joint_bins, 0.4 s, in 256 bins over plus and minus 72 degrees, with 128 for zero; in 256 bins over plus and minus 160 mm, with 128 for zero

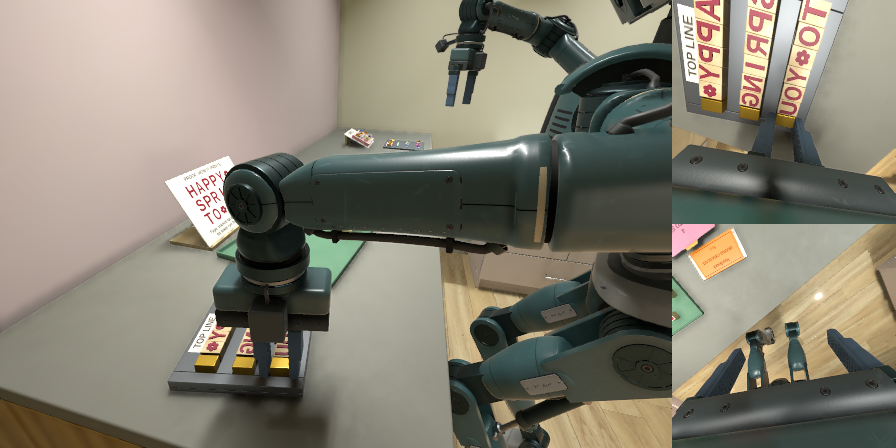R joints 127 37 -99 104 -58 96 -114, 394 -136 277, 0 0 -100, 0 -100 0, 110. L joints 81 105 -92 93 -89 79 -64, 270 620 32, -1 1 -100, -79 -62 0, 23. Torso joints 333. Base. Camera 60 784 338, 57 -70 -43, -77 -64 3

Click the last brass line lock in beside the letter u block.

128 127 128 127 128 128 128 255 131 126 121 126 128 124 127 27 128 128 128 128
